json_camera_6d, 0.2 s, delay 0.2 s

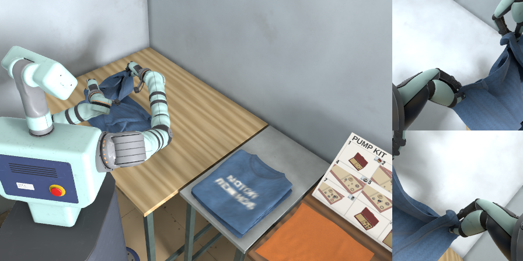R -317 -271 1656, -51 13 85, -45 -89 -13, 0, tips 13 31 105, 19 44 106, 1 41 106. L -455 -182 1555, -36 7 93, 30 95 4, 1, tips 15 -37 102, 19 -50 106, 3 -49 105. Base. Camera 1174, 5 -72 -69
{"right": {"position": [-0.317, -0.271, 1.656], "rotation": [-0.737, 0.444, -0.509, -0.446, -0.886, -0.126], "gripper": 0.000, "thumb": [0.013, 0.031, 0.105], "index": [0.019, 0.044, 0.106], "middle": [0.001, 0.041, 0.106]}, "left": {"position": [-0.455, -0.182, 1.555], "rotation": [0.884, -0.290, 0.366, 0.296, 0.954, 0.043], "gripper": 0.001, "thumb": [0.015, -0.037, 0.102], "index": [0.019, -0.050, 0.106], "middle": [0.003, -0.049, 0.105]}, "base": [0.000, 0.000, 0.000]}

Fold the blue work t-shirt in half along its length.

{"right": {"position": [-0.287, -0.216, 1.662], "rotation": [-0.734, 0.446, -0.512, -0.466, -0.879, -0.099], "gripper": 0.000, "thumb": [0.015, 0.055, 0.095], "index": [0.016, 0.027, 0.098], "middle": [0.004, 0.034, 0.102]}, "left": {"position": [-0.427, -0.128, 1.561], "rotation": [0.884, -0.292, 0.366, 0.311, 0.950, 0.006], "gripper": 0.000, "thumb": [0.015, -0.050, 0.096], "index": [0.017, -0.036, 0.100], "middle": [0.004, -0.043, 0.102]}, "base": [0.000, 0.000, 0.000]}
